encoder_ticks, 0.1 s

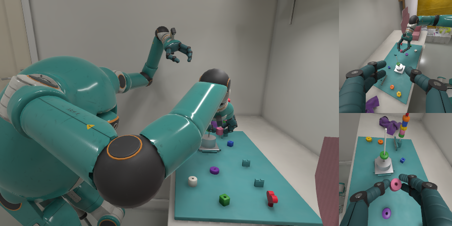R joints 93 55 -46 107 -91 64 -113, 541 8 137, 20 66 -72, 98 -6 21, 19, tips 0 -20 145, 12 15 146, -12 17 146. L joints 38 85 50 119 -58 84 -107, 396 279 364, 51 -68 -52, -86 -46 -23, 40, tips 0 29 146, 12 -28 147, -12 -28 147. Torso joints 369. Base. Camera 441 -626 362, -11 96 -27, 99 12 2
3108,2679,1526,3262,1011,2778,761,19,0,-20,145,12,15,146,-12,17,146,2476,3019,2615,3398,1385,3008,836,40,0,29,146,12,-28,147,-12,-28,147,369,0,0,2048

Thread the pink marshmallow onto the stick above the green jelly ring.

3190,2663,1503,3330,941,2804,974,17,0,-19,145,12,16,146,-12,16,146,2476,3020,2616,3397,1386,3009,836,40,0,29,145,12,-28,147,-12,-28,147,369,0,0,2048
